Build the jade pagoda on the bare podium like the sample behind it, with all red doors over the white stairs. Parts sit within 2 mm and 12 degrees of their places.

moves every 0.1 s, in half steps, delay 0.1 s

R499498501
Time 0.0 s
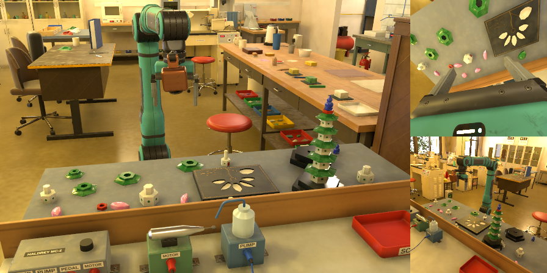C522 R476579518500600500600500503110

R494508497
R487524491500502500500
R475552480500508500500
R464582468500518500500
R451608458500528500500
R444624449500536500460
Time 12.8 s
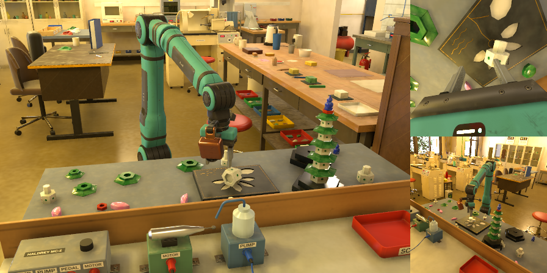C522 R509632521500600502596500474065

hold
R498508496
hold
hold
hold
R503498503501490501509
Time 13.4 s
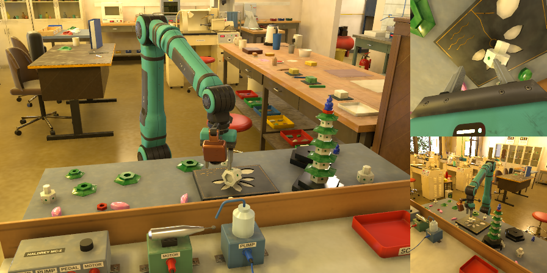C522 R509634520501600500598499481065

R507496507504476501500
R508494510507456501500
R508492512510440501500
R506490511513424501500
R503490511514414502500
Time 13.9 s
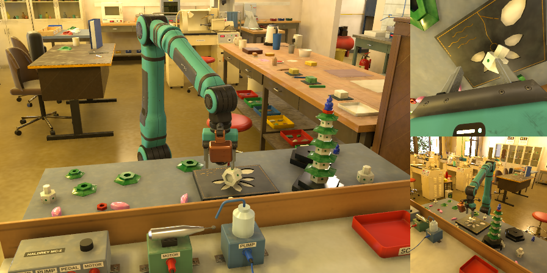C522 R511633521500600504600500503074

R502490510513408504500
R502490510514406505500
R502490510513406506500
R502490507513408509500
R502492507512410511500
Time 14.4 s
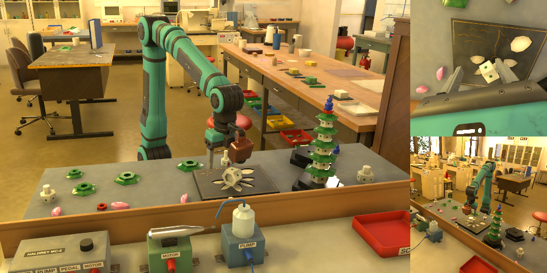C522 R512632522492599511580500560074

R500490506509414511500
R500492503508420510500
R500492503505426510500
R500494503505432510500
R500494503503436511500
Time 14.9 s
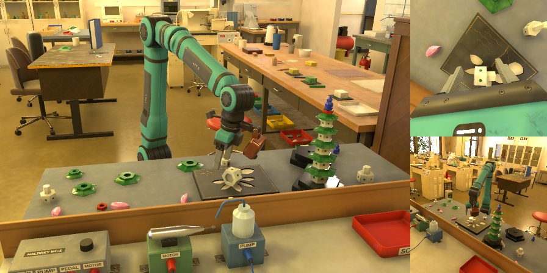C522 R512631523479598508537500593074

R500494503502440510500
R501494501500444508500
R501494501500446508500
R501494501500450508500
R501494501499452507500
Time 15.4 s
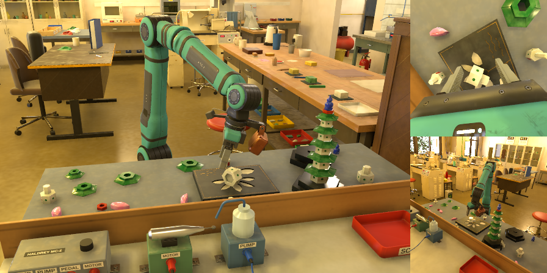C522 R512630523472596499498500600074

R501494501499452507500
R500496500497454506500
R501498501497456506500
R503498500497458506500
R503496500497458506500
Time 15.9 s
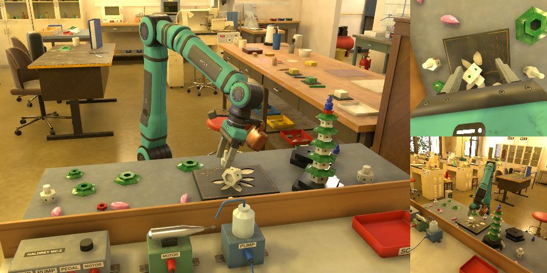C522 R513630523469594489468500595074

R503496500496458507500
R503498500496460507500
R503498500496460504500
R504498501496462504500
R504500501496462504500
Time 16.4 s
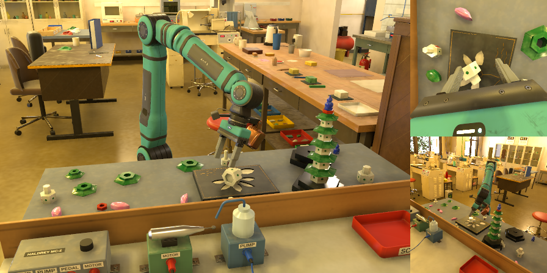C522 R514630522469593479443500582074

R504502501496464504500
R503508503497472503500
R503512503497480500500
hold
hold
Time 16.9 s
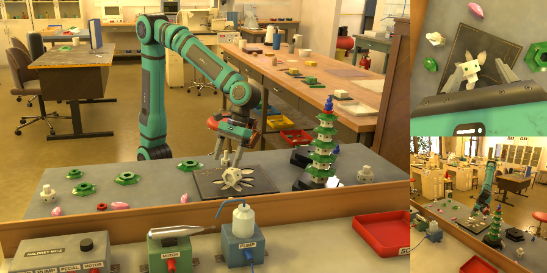C522 R515631523473592471428501569074

R499502501500498500500
hold
hold
hold
hold
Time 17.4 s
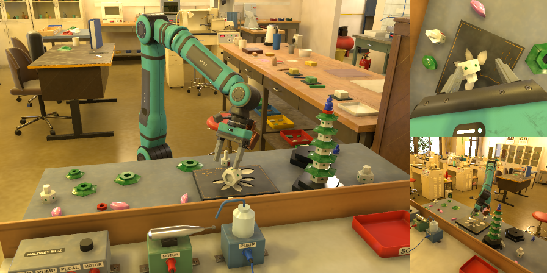C522 R515632523473592470427501568074

hold
hold
R497496503
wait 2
R507488493499498501500
R518480484499496501500
R531480474499492501500
R537486471499492501500
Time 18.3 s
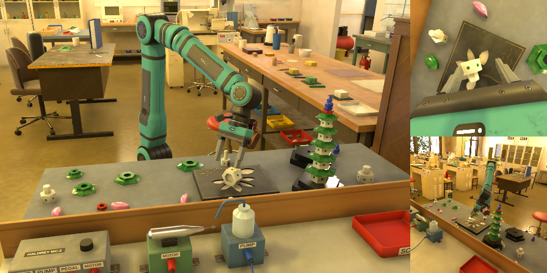C522 R517630521473591470426500567074

R530498476
R520508483500496500500
R510510492
hold
hold
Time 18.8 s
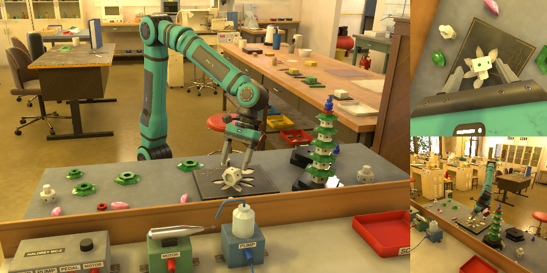C522 R521631517473591469424500565074

hold
hold
R494514503
R493532505
R492554506
R494564503
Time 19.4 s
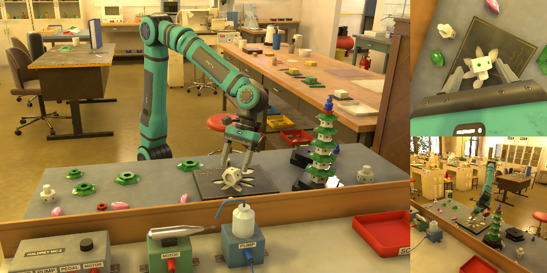C522 R521634517474591469424500565074

R496564504
R499556501
R497544503
R499530501
R499518501
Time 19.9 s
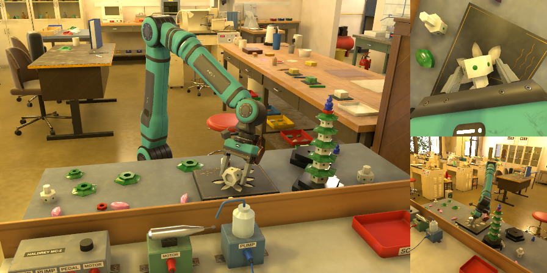C522 R521646518474591469424500565074

hold
R499514501501498499475
hold
hold
hold
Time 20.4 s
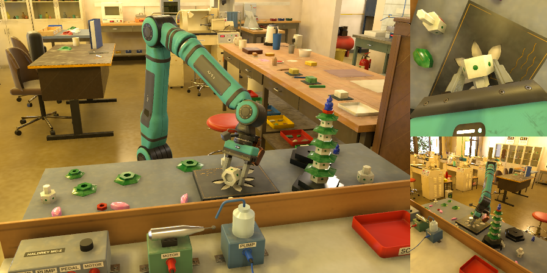C522 R521646518474591469423500564059

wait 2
R499482501
R499452504500504500500
R507422522499522499500
R515402543499546499500
R521414560499570499500
R525436568500586500500
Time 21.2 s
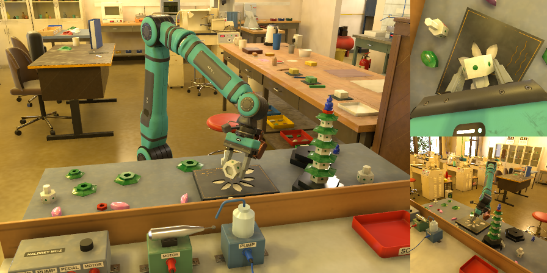C522 R522636521471591472432501574059

R527456571501596501500
R528468574501600501500
R529474575501602501500
R530480574501602499500
R533486573500602492500
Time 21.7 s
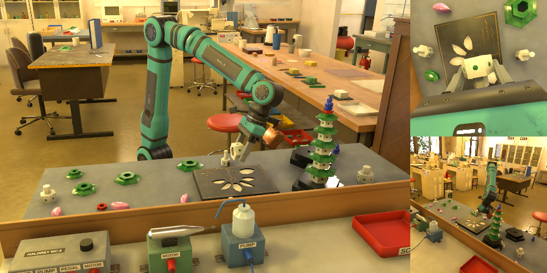C522 R528628534460592495489501599059

R536488570496600480500
R539490565490596469500
R540492560482590460500
R539494552474586455500
R539496546465582452500
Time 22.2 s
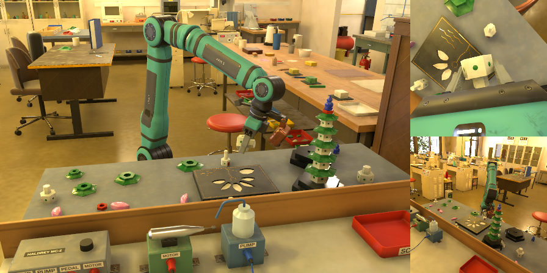C522 R535627547478597511550502587059

R537496542458580451500
R536496538452578454500
R533496538446574459500
R532496537440570462500
R529498537435562468500
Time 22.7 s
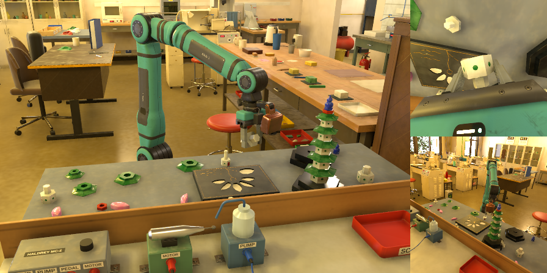C522 R542627554506599485587502550059

R529498537432552471500
R529500537431540475500
R530504538427526477500
R530508541424516480500
R532518542421506480500
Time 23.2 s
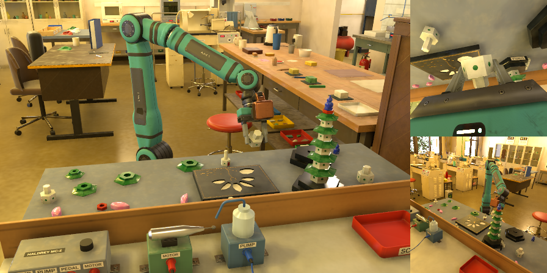C522 R547628560511580441598502520059

R533528544421502480500
R530546541433498482500
R527564535450498487500
R518568525470498492500
R509562514
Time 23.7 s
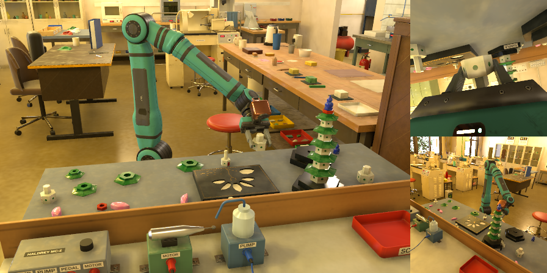C522 R552637568516545412598500517059

R502542507
hold
hold
hold
hold
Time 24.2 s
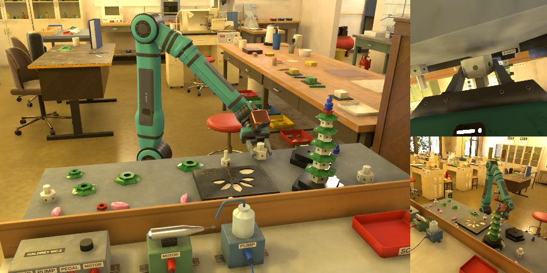C522 R553644569517541410598499518059

hold
R499500501
R499504501
R499508501
R499510501
R499510501
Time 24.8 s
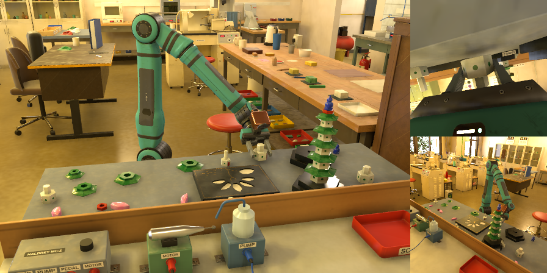C522 R553646569517541410598499518059

R497510503
hold
R496502502500500500514
R497500500
hold
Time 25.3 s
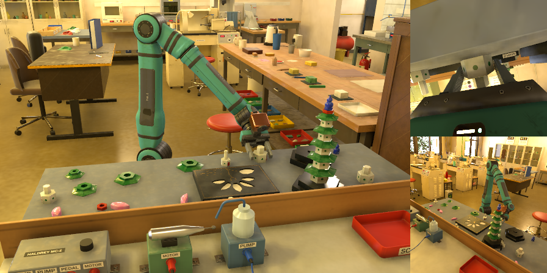C522 R553647569517541410598499518073

hold
R499498501
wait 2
R499474501
R499452501503502500500
R493440502513518501500
R489444503528538501500
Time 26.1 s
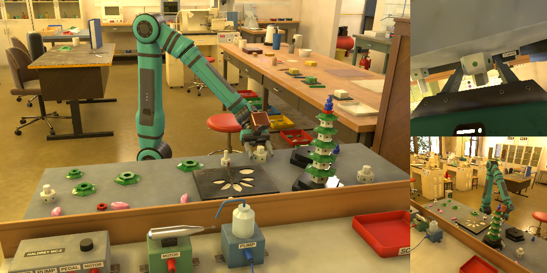C522 R553644569516542411598499517073

R486462506543558501500
R485478511552572499500
R485488516558580493500
R488494519559582486500
R490494520559584480500
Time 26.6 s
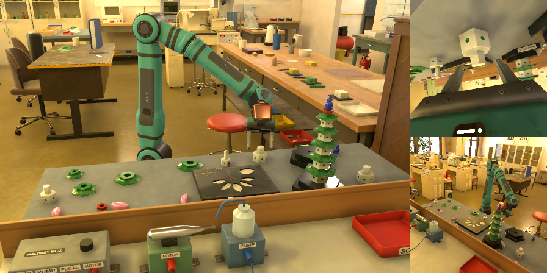C522 R551638570484566427597498477073

R492494520555582475500
R495492520551580471500
R499492518545578465500
R502490515538572464500
R504490514532566464491
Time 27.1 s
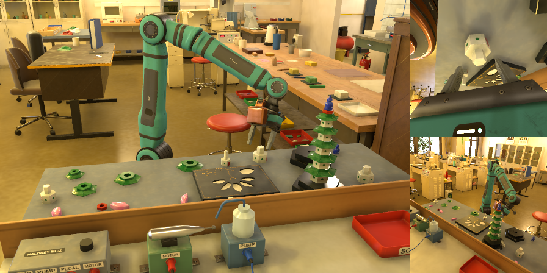C522 R550637573470590468572499430073

R503490511525558466500
R505490510521552468500
R506490505517548469500
R507490504514544470500
R506490503511540473500
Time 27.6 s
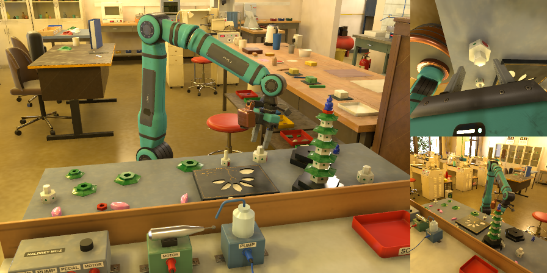C522 R551636575484598492541499409064

R506490503507536474500
R504488498506532478500
R506488497505526483500
R504492496504516487500
hold
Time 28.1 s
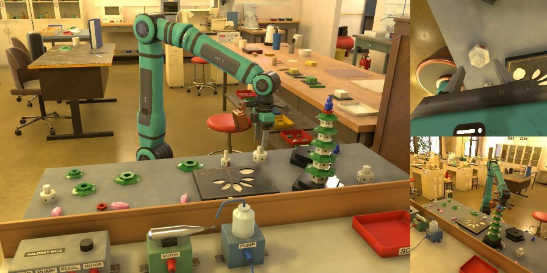C522 R552634574498600499519500402064

hold
hold
hold
R497522503
R497546503500502500500
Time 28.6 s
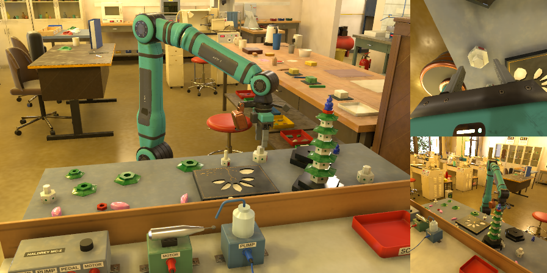C522 R553635574500600500517500401064

R497572503
R499580501
R499570501
R499554501
R497532503
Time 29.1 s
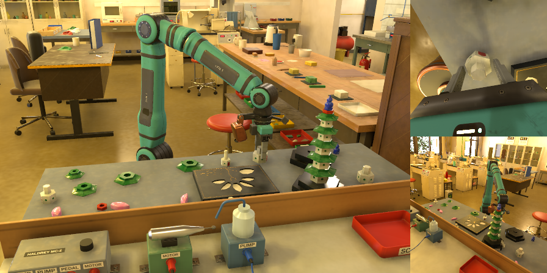C522 R553648574500600500516500401064

hold
hold
R499500501500500500476
R499498501
hold
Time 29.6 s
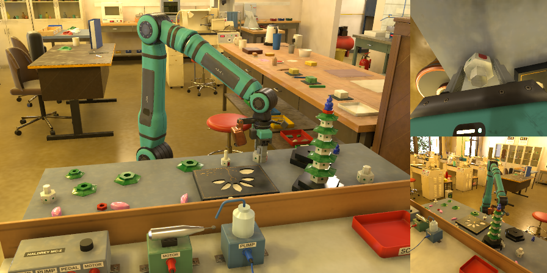C522 R552650574500600500516500401052

hold
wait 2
R500476500500498500500
R503454500500494500500
R514432499499476499500
R527424500499456499500
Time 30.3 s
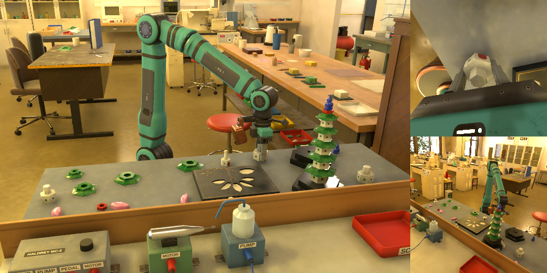C522 R553646574500600500519500402052

R542430498500432500500
R554442497500418500500
R561456496500408500500
R565466497500406500500
R568472497500404500500
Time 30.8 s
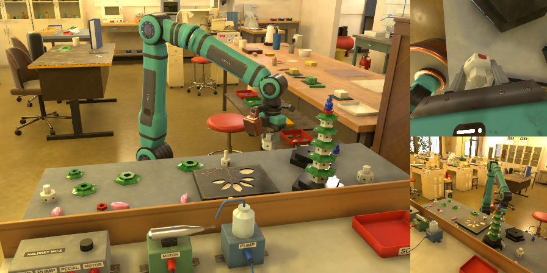C522 R563636573500600500566500424052

R571476497500404500500
R572480495501404499500
R571484497500404497500
R572488498500402497500
R573488496500402497500
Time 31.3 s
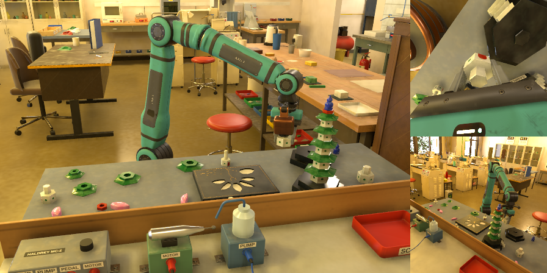C522 R577632572500600500598500479052

R573490496500402500500
R572492495500404500500
R571496497500406500500
R569498498501412499500
R568504497501422499500
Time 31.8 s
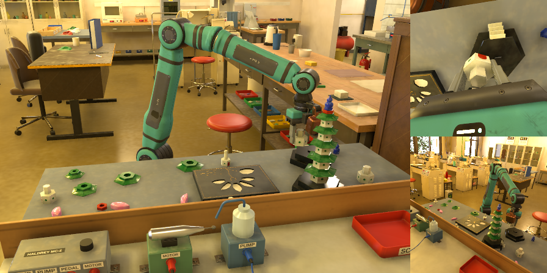C522 R591632571499600500591500541052

R565508497501438499500
R554516497500458500500
R537520498
R521516500499490499500
hold
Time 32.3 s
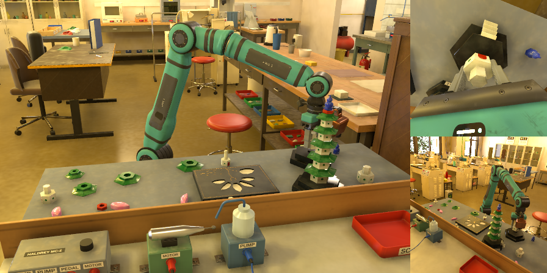C522 R601635570499600500576500565052

hold
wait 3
R497498503
R497502503
R497506503
R499510501
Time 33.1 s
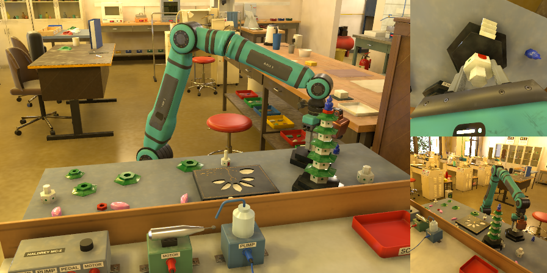C522 R601637571500600500575500566052

R499512501
R499512501
R499510501
R499506501
R499504501
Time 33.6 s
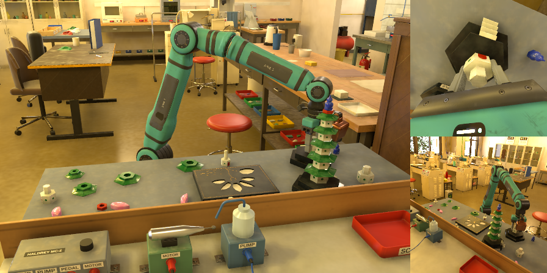C522 R601639571500600500575500566052

hold
R497500503499502499513
hold
R497500503500500500500
R499498501
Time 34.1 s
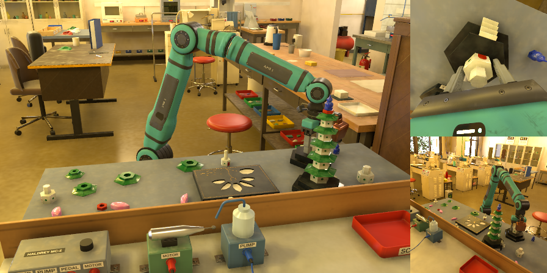C522 R601640571500600500576500565065

hold
hold
hold
R499474501
R499450501
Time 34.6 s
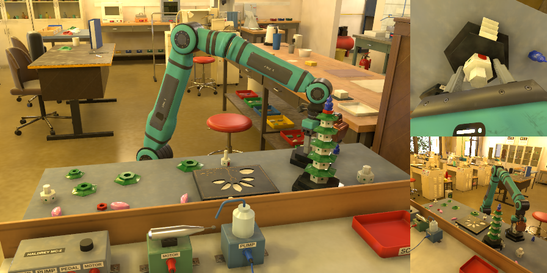C522 R602640571500600500576500566065

R499418501
R493400502
R471404506
R441422511
R397450518
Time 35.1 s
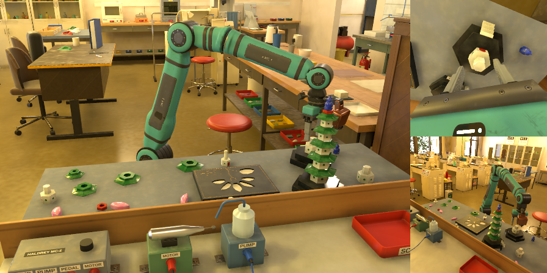C522 R598624571500600500576500566065

R365474524
R341494526
R331508528
R326516525499502501500
R325522520
